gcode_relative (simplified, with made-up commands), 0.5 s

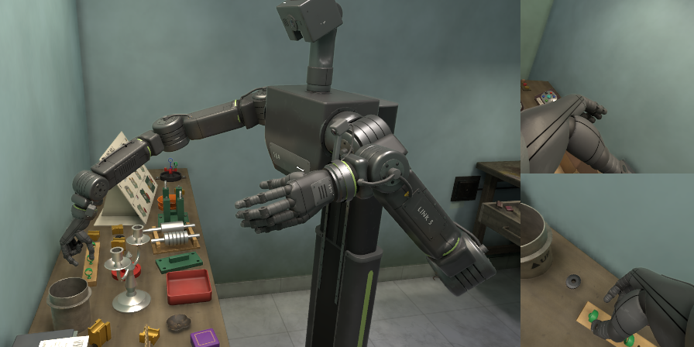R 626 -202 76, -30 22 -93, 91 -22 -35, 18, tips 13 18 104, 12 61 105, 6 36 62, -8 34 56, -18 33 50. L 420 361 443, 63 -71 -31, -75 -67 1, 81, tips 13 10 103, 18 -89 104, 3 -90 105, -11 -90 102, -24 -88 86. Base. Camera 707 885 689, -46 -82 -33, -88 47 5

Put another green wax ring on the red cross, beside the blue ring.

T1 G91 G1 X-0.9 Y0.9 Z-14.7 A0.4 B-0.2 C1.9 S17.4
